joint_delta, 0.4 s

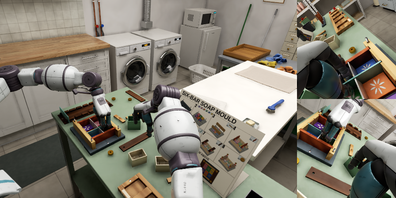R joints 126 60 -72 102 110 -74 -28, 725 -233 128, 0 0 -100, 33 95 0, 61, tips 21 4 153, 22 116 155, 8 54 93. L joints 133 38 -90 101 123 -65 -48, 677 -15 56, -1 -3 -100, 28 96 -3, 2, tips 22 -46 154, 34 -68 155, 10 -68 155. Torso joints 256. Base. Camera 116 -647 728, 72 46 -52, 56 -83 4

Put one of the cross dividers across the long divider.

R495497499506496505501476t500517500i500483500m500500500 L520515508510504496533514t500507500i500493499m500492499
